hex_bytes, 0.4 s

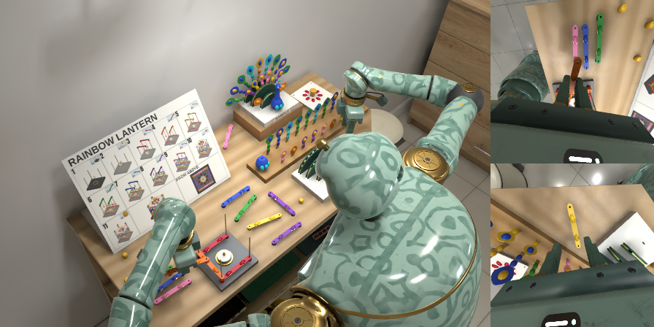R 327 1088 1087, 0 100 0, 5 0 -100, 44. L -149 1052 575, 0 100 0, -37 0 93, 11. Base. Camera 1166, 0 76 65, 100 0 0

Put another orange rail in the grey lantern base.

80080080080080080099B6D49A959B803800B91FFF800800800
